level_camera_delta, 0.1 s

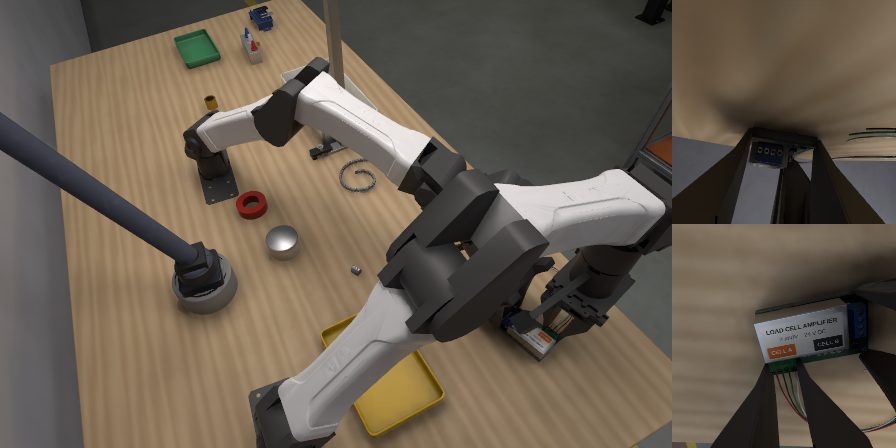R 266 618 283, 2 100 -1, -63 2 78, 19. L 209 632 326, 48 68 -55, 76 -1 65, 49. Camera 1497, -6 77 63, 100 8 0

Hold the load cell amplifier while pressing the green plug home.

R499502501500500500513 L500501502500500500511
